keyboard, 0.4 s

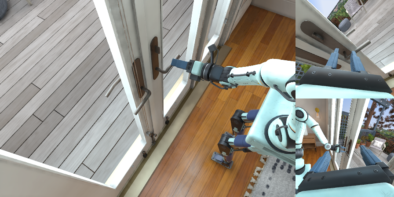R 458 469 699, -87 7 -49, -48 -35 80, 94. L 72 714 519, -79 31 53, 53 79 32, 38. Camera 1738, -6 89 45, 100 7 0

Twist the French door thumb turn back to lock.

L> a14 r32 s8 i14 q4 l8 x4
